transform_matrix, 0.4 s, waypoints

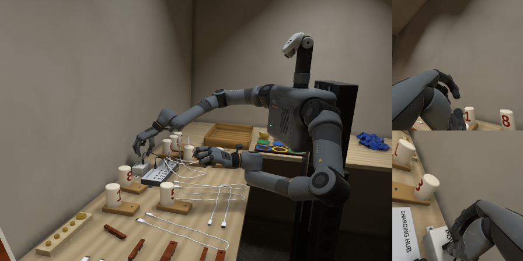R 712 -247 107, 13 -4 -99, 96 24 12, 24, tips 17 26 124, 25 67 125, 6 67 124, -13 40 66. L 502 83 185, 80 -37 -47, -59 -42 -69, 8, tips 17 -29 108, 25 -64 109, 6 -44 75, -13 -40 67. Base. Camera 698 1164 607, -17 -95 -26, -99 17 3
right matrix: -0.230 0.964 0.133 0.712 0.971 0.237 -0.038 -0.247 -0.068 0.120 -0.990 0.107; gripper: 0.024; thumb: 0.017 0.026 0.124; index: 0.025 0.067 0.125; middle: 0.006 0.067 0.124; ring: -0.013 0.040 0.066
left matrix: -0.060 -0.592 0.804 0.502 -0.829 -0.419 -0.371 0.083 0.556 -0.689 -0.465 0.185; gripper: 0.008; thumb: 0.017 -0.029 0.108; index: 0.025 -0.064 0.109; middle: 0.006 -0.044 0.075; ring: -0.013 -0.040 0.067
base: 0.000 0.000 0.000

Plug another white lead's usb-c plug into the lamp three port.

right matrix: -0.230 0.964 0.131 0.711 0.971 0.237 -0.039 -0.247 -0.068 0.118 -0.991 0.115; gripper: 0.025
left gripper: 0.009; thumb: 0.017 -0.028 0.108; index: 0.026 -0.063 0.109; ring: -0.013 -0.040 0.066
